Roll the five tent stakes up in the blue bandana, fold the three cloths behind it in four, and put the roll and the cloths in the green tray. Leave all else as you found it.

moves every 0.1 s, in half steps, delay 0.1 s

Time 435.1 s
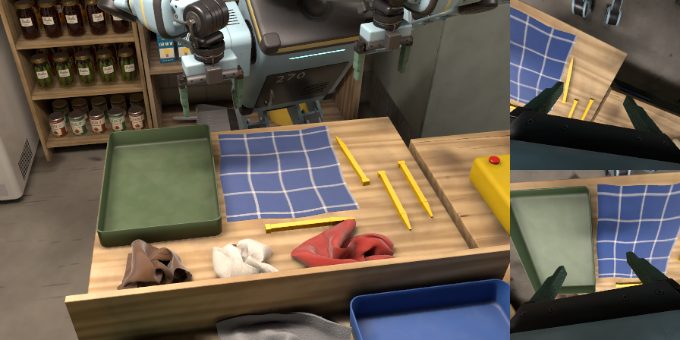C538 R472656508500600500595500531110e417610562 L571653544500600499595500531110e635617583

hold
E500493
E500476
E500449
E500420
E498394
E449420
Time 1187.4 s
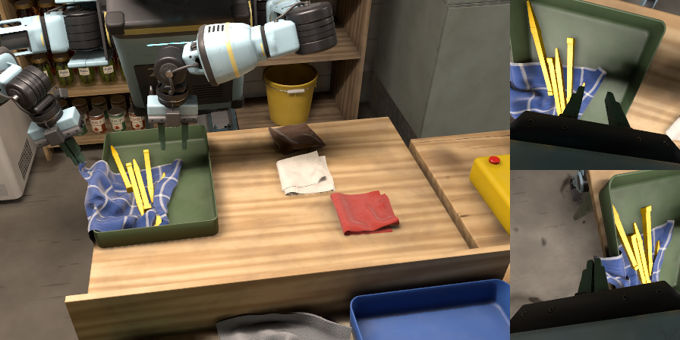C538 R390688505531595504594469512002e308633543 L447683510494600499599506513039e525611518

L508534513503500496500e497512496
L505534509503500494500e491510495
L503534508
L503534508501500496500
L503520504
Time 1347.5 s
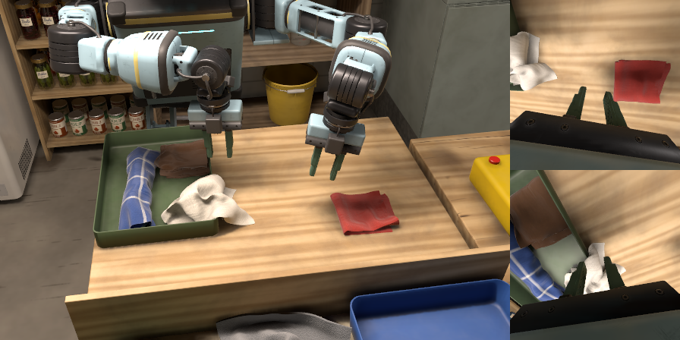C538 R477677491504600500600496492033e401619513 L531672470482598498598518494032e559630545

R515530494498500500500e518518500 L512504498506466503500
R510532497e512518500 L512502498506466503500
R509532495 L513500496506464503500
R506534497 L512506498506466503500
R504520499 L506504497504480501500
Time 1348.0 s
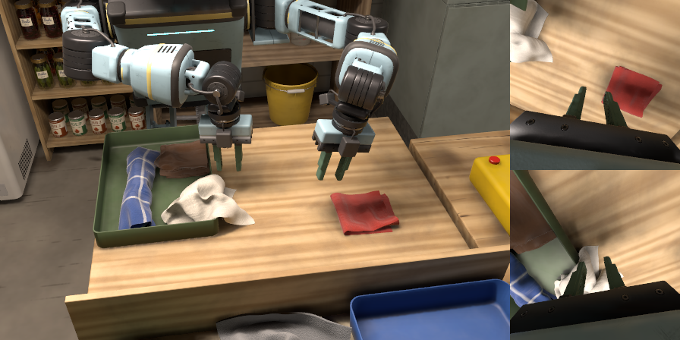C538 R480686490504600500600496492033e405624513 L535673470479598497594521527032e560631546

R502506500
L498500500500500500500
hold
R500502500500502500496
R502516498500508500500
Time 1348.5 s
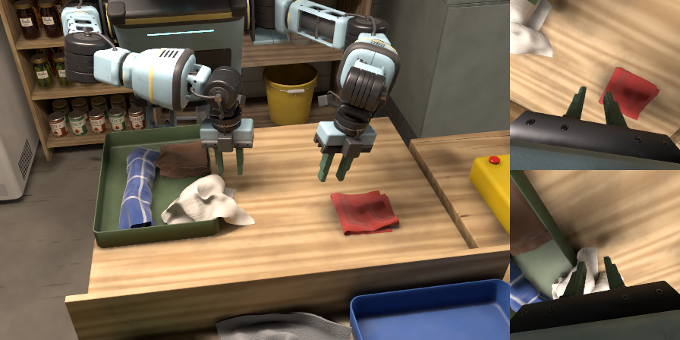C538 R481687490504600499600496492031e405624513 L535674469479598497593520530032e560631546

R506530499500514500495
R508534501500518500500
R506534501500518500500
R502530500
R498528500500504500500
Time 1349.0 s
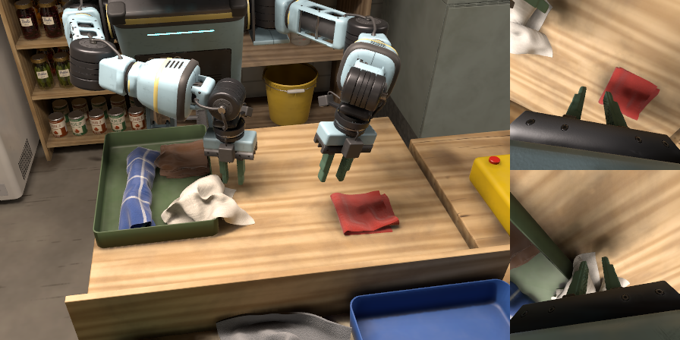C538 R482695490504600499598496479026e407628513 L535674469479598497593520530032e560631546

R498522500
R498520500e498504500
R498516500
R498514500
R500510500
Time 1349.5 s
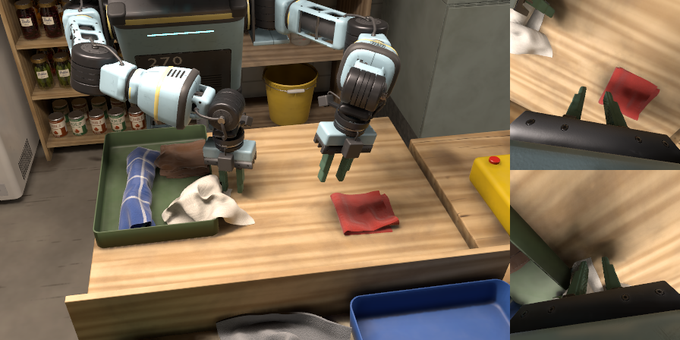C538 R481700490504600499598496478026e407631513 L535674469479598497593520530032e560631546

R500510500
hold
hold
hold
R508502501
R516502500
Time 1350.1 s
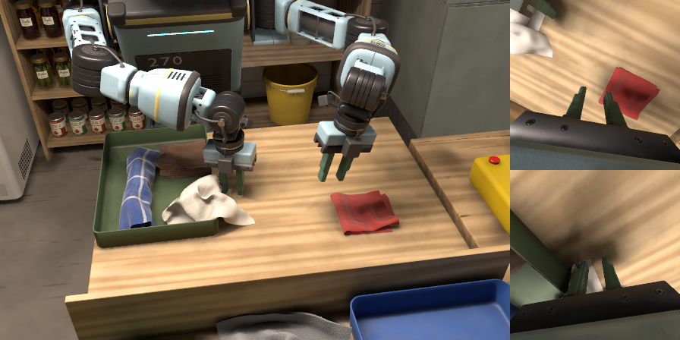C538 R481701490504600499598496478026e407632513 L535673469479598497593520530032e560631546

R522502501 L502500500
R522502501
R522502501
R518502500
R512498502
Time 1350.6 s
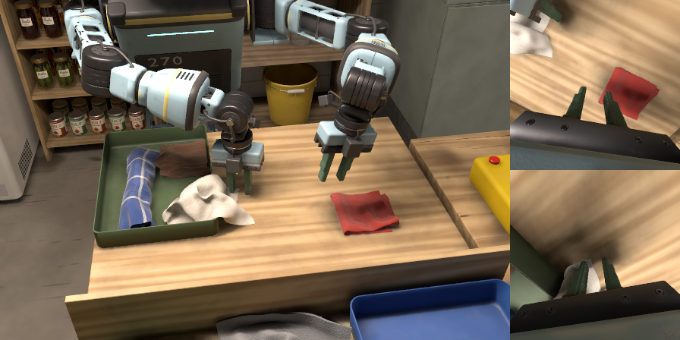C538 R487701490503600499598496478026e413633515 L535673469480598497593520530032e560631546

R504494501
R502490500
R498488500500500500503
R492492499
R486498500
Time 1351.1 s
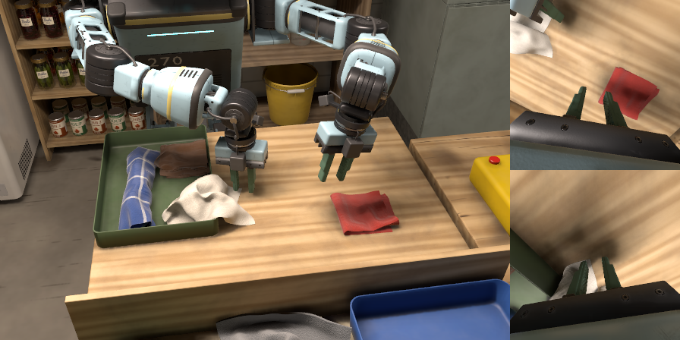C538 R487699491504600499598496478029e413632515 L535673469479598497593520530032e560631546

R484500502
R486500502
R492504501
R496510501
R500512502
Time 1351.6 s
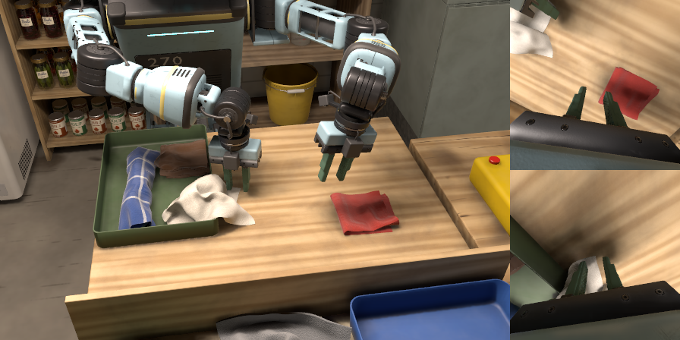C538 R484700491504600499598496478029e410632514 L535673469479598497593520530032e560631546

R500510500
hold
hold
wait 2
R500502500500500500497
hold
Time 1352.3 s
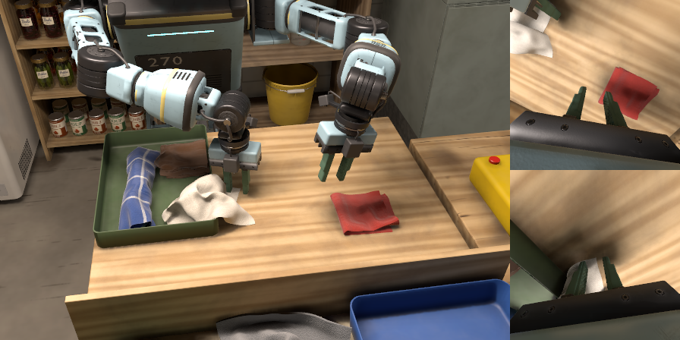C538 R484701491504600499598496478029e410633514 L535673469479598497593520530032e560631546

R500502500500500498494
Re496494499
hold
R500504500
hold
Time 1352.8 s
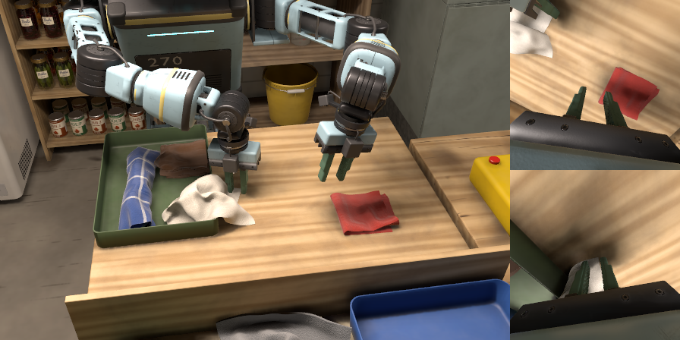C538 R484701491504600499597496478021e410632514 L535673469479598497593520530032e560631546

R500502500500500500495
hold
R500504500
hold
R500504500500500500495
hold
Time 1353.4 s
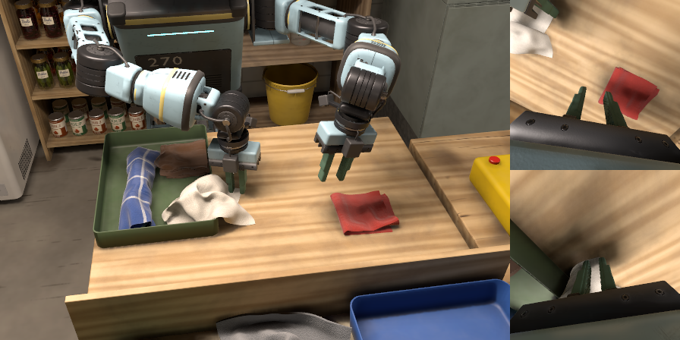C538 R484702491504600499598496478012e410632514 L535673469479598497593520530032e560631546

hold
hold
R500504500500500500496
hold
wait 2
R500504500500500500495
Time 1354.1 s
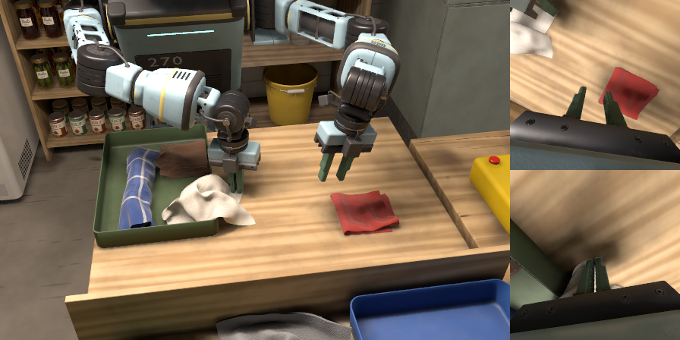C538 R484702491504600499597496478005e410632514 L535673469479598497593520530032e560631546

hold
hold
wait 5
R499494504
R501486508
R503480510
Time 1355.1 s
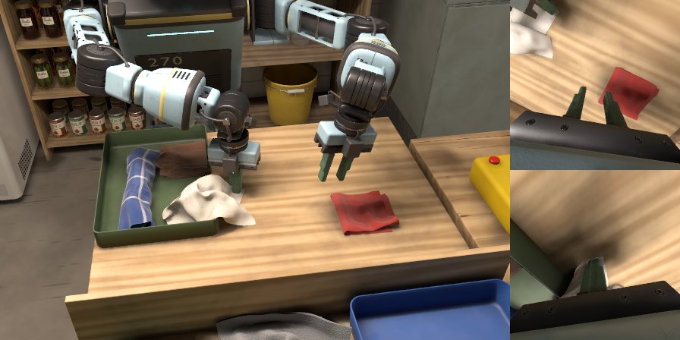C538 R484701492503600499598497478000e409631514 L535674469479598497593520530032e560631546

R501480508
R499488504
hold
R500500500
hold
R500500500500500500513
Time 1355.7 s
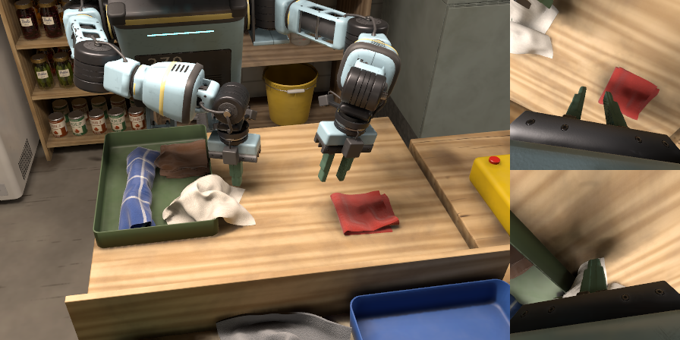C538 R484698493504600499598496478000e409630514 L535673469479598497593520530032e560631546

R501498496500502500500
R501496490500504502522
R502496488501506504500
R503496490501506504513
R503498492501506504500
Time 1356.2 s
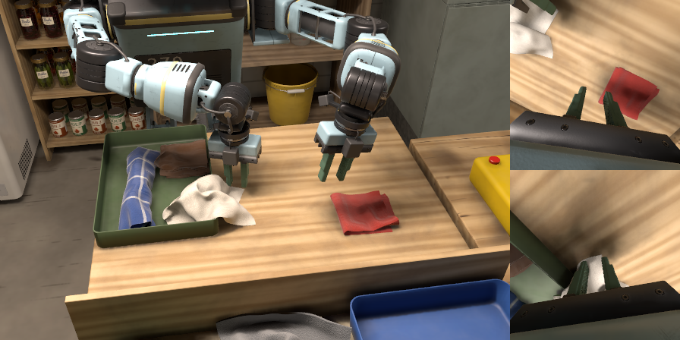C538 R484697491502600500597498475025e410630514 L535673469480598497593520530032e560631546

R501500492501506504500
R499506494
R499510496
R496514497
R498516500
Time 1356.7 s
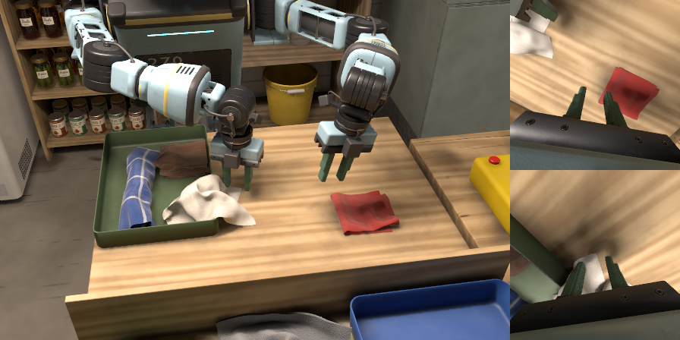C538 R484698490499600501596501472038e413631515 L535673469479598497593520530032e560631546

R498514500
R500512500
R500510500
R500510500
hold
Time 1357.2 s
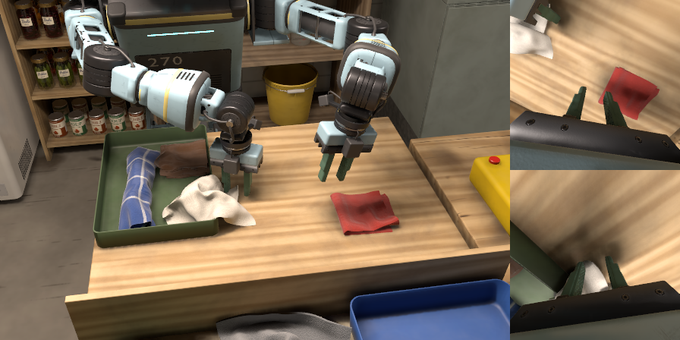C538 R484701490499600501596501472038e413633515 L535673469479598497593520530032e560631546

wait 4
R500504500
hold
hold
R500504500500500500496
hold
hold
R498504500
hold
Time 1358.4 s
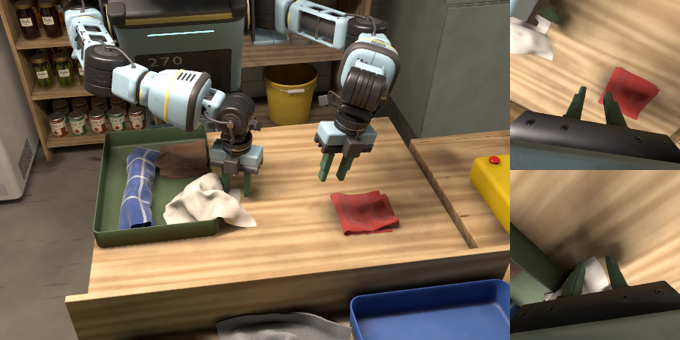C538 R484702490499600501596501472038e413633515 L535673469479598497593520530032e560631546

hold
hold
hold
R500504500500500500495
hold
hold
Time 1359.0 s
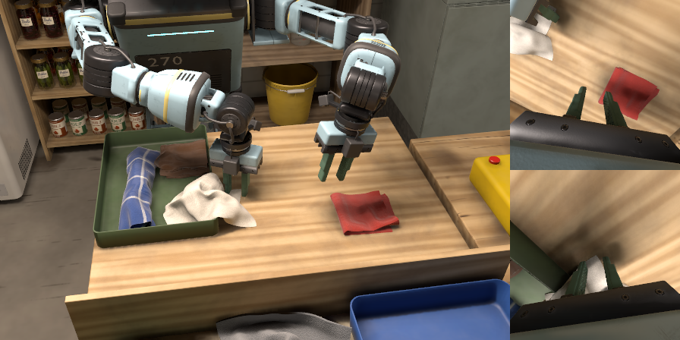C538 R483702490498600501596502472029e413633515 L535673469480598497593520530032e560631546

hold
R500504500498500498495
hold
hold
hold
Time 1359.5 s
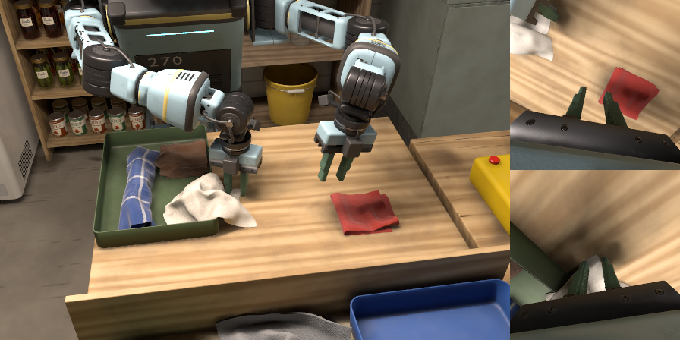C538 R483702490499600500596501472025e412633515 L535673469480598497593520530032e560631546

R500504500500500500496
hold
hold
hold
R500506500500500498495
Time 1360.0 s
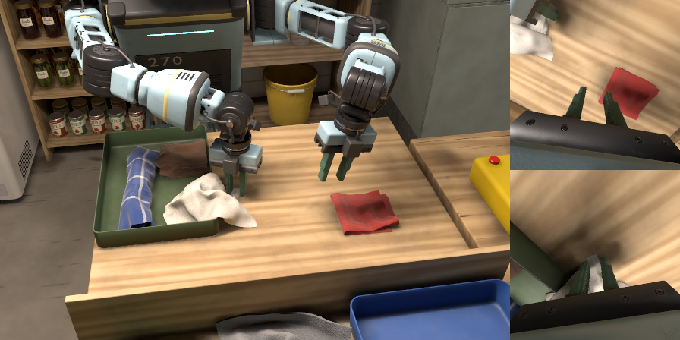C538 R483702490499600500596501472021e412633515 L535673469479598497593520530032e560631546

hold
hold
R500506500
R498506500500500500495
hold
hold
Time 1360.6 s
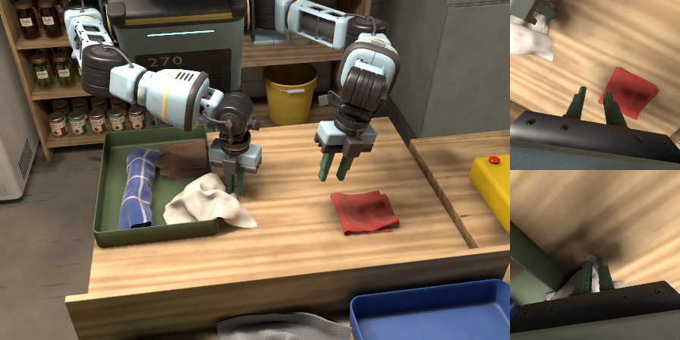C538 R483702490499600500596501472012e412633515 L535673469479598497593520530032e560631546

hold
R498506500502500500495
hold
R500506500500500500503
hold
R498506500500500500495
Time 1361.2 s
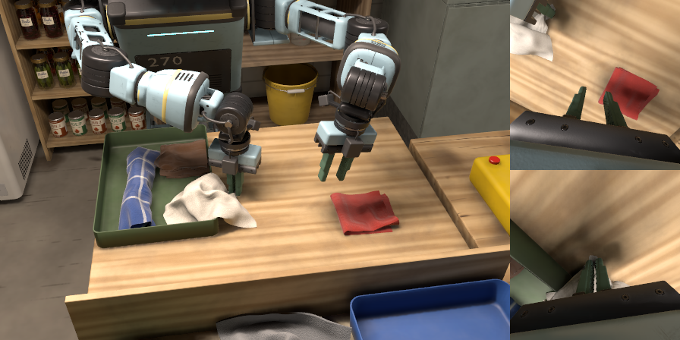C538 R483702490499600500596501472006e412633515 L535673469479598497593520530032e560631546

hold
hold
hold
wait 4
R499496504e494488501
R499488508
